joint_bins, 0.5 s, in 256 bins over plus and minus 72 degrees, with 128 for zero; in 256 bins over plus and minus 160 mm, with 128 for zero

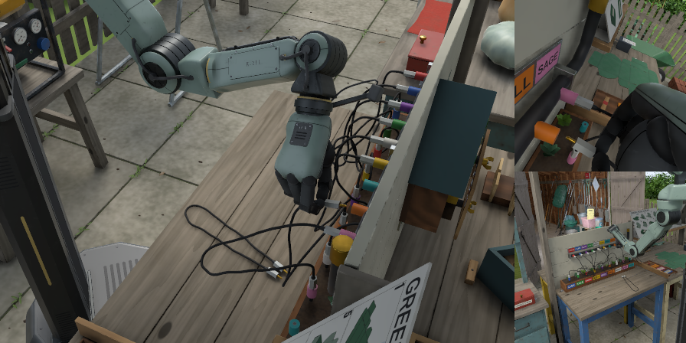R joints 45 37 78 -37 -101 85, 465 -558 275, 17 -16 -97, -74 -68 -2, 0, tips 21 44 129, 25 61 131, 8 55 74, -14 53 66. Torso joints 822. Base. Camera 163 -1175 980, 21 70 -68, 96 -29 0

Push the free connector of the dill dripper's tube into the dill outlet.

128 129 127 128 129 129 0 128 124 131 127 131 131 128 128 129 128 128 129 128 128 128 128
